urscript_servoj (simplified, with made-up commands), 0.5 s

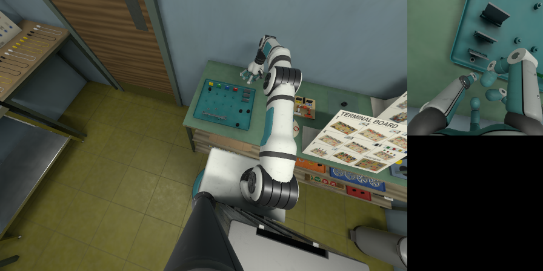R joints -6 72 41 4 77 -55, 750 91 65, -17 5 -98, 50 87 -4, 20, tips 0 0 146, 26 -9 108, 16 22 108, -16 22 108, -26 -9 108. Torso joints 698. Base. Camera -2 203 818, 34 10 -93, 28 -96 0
servoj([-0.1043, 1.2585, 0.7132, 0.0733, 1.3366, -0.9646])
rq_move(222)
set_thumb([0.000, 0.000, 0.146])
set_index([0.026, -0.009, 0.108])
set_middle([0.016, 0.022, 0.108])
set_ring([-0.016, 0.022, 0.108])
set_little([-0.026, -0.009, 0.108])
set_torso([0.698])
set_base([0.000, 0.000, 0.0000])

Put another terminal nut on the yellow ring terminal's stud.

servoj([-0.1003, 1.2144, 0.8429, 0.0665, 1.2405, -0.9718])
rq_move(223)
set_ring([-0.016, 0.021, 0.108])
set_base([0.000, 0.000, -0.0002])
